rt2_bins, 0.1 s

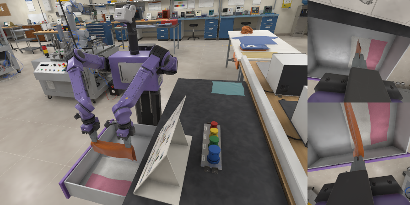R 565 -92 855, 0 0 -100, 100 -2 0, 2. L 571 111 855, 0 0 -100, 100 -2 0, 2. Base. Camera 1203 465 1502, -83 -26 -50, -26 96 -7

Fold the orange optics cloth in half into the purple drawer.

0 132 128 123 128 128 128 255 132 128 123 128 128 128 255 128 128 128
